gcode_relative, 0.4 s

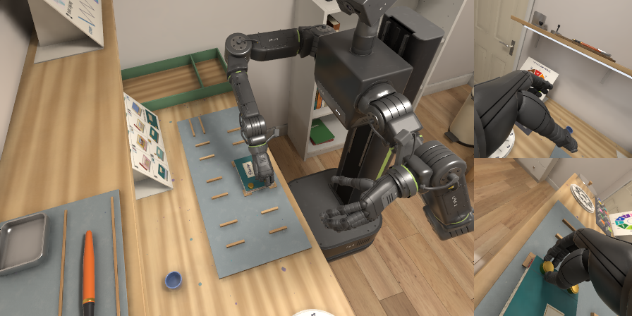R 406 121 43, 1 -1 -100, 4 100 -1, 10, tips 8 28 104, 21 51 105, 5 51 104, -8 36 47, -18 35 43. L 397 454 410, 72 -56 -41, -64 -76 -8, 81, tips 13 10 103, 18 -89 104, 3 -90 105, -11 -90 102, -24 -88 86. Base. Camera 637 735 946, -14 -63 -76, -95 30 -7

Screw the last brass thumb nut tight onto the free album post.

T1 G91 G1 X-0.8 Y0.4 Z0.9 A0.0 B0.0 C0.0 S0.0
T1 M100 (thumb) 1.7 -0.2 0.1
